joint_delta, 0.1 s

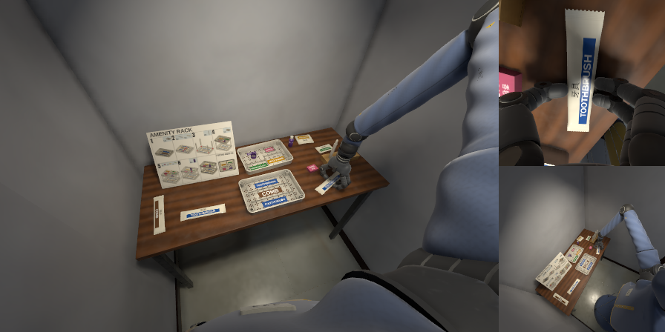R joints -63 133 2 99 -21 10 -70, 632 -628 6, 0 1 -100, -92 -40 -1, 40, tips 0 -34 158, 15 29 160, -15 29 160. Torso joints 825. Base. Head -15 47. Camera 134 -31 820, 66 -18 -73, -27 -96 0

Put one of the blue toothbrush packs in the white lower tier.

R513499495506496502499484t500503499i500496499m500497500 B500500500 E501500
